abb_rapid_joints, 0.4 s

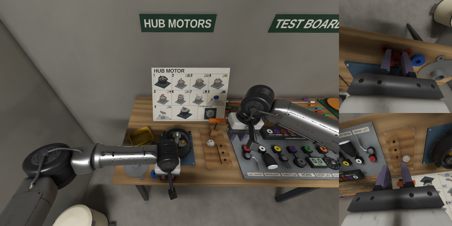R joints 93 48 -87 101 -87 94 -127, 533 -252 184, 0 0 -100, 1 100 0, 28. L joints 77 19 -95 103 76 -84 85, 453 7 19, 0 0 -100, 1 100 0, 23. Torso joints 319. Base. Head 0 46. Camera 241 0 609, 70 0 -72, 0 -100 0
T_ROB_R: MoveAbsJ [92.8,48.2,-87.4,101.0,-87.2,94.2,-126.6], vmax, fine, tool0;
T_ROB_R: g_MoveTo 27.5;
T_ROB_L: MoveAbsJ [77.3,18.9,-95.0,102.7,76.1,-84.1,84.6], vmax, fine, tool0;
T_ROB_L: g_MoveTo 22.8;
Set_torso [318.6];
Set_base [0.0,0.0,0.0];
Set_head [0.0,45.9];

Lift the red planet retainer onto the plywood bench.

T_ROB_L: MoveAbsJ [77.3,18.9,-95.0,102.8,76.0,-84.0,84.6], vmax, fine, tool0;
T_ROB_L: g_MoveTo 37.8;
Set_base [0.0,-0.1,0.0];
